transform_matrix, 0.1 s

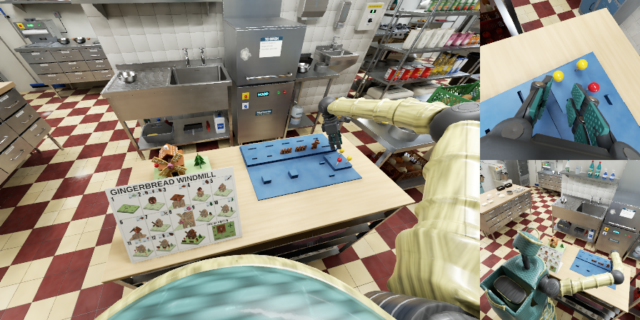R 785 -643 944, -31 -39 -87, -79 61 1, 36. Base. Head -8 45. Camera 131 -13 1558, 70 -9 -71, -14 -99 0
matrix: -0.521 -0.794 -0.313 0.785 -0.693 0.608 -0.388 -0.643 0.499 0.015 -0.867 0.944; gripper: 0.036
base: 0.000 0.000 0.000
head: -0.136 0.788

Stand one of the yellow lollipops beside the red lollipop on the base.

matrix: -0.541 -0.779 -0.315 0.786 -0.676 0.627 -0.388 -0.656 0.500 0.003 -0.866 0.937
head: -0.138 0.788
